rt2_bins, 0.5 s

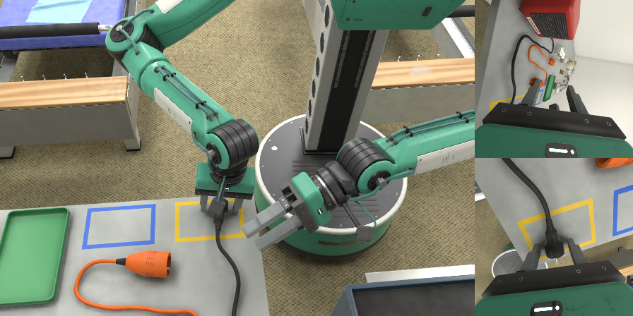R 529 -399 18, -1 -13 -99, -3 -99 13, 56. L 675 -332 162, 40 -84 -37, 11 -36 93, 54. Camera 1024 -370 802, -62 1 -78, 1 100 0

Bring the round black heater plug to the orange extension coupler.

0 128 128 127 128 128 128 207 128 128 128 128 128 128 130
